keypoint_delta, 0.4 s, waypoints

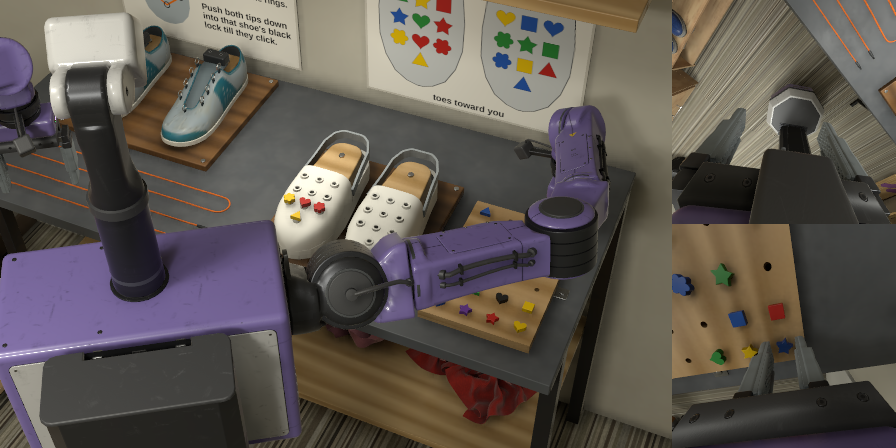R 340 1239 1245, 0 100 -1, 44 1 90, 29. L -498 1016 1160, 0 100 0, 99 0 15, 94. Base. Camera 1263, -3 70 71, 100 4 0

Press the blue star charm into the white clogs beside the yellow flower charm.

R501506500501499501501499501 L500500500 B500500500
